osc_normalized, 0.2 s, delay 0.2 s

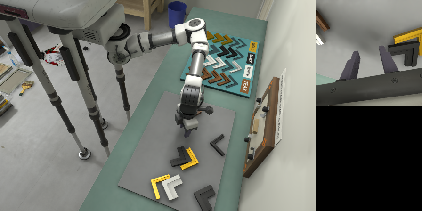R 639 -206 70, 0 0 -100, 62 -78 0, 41. Base. Camera 721 -730 896, -22 58 -79, 93 36 0

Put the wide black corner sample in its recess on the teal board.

[0.008, -0.244, -0.018, -0.009, -0.002, -0.016, 0.26, 0.000, 0.000, 0.000]
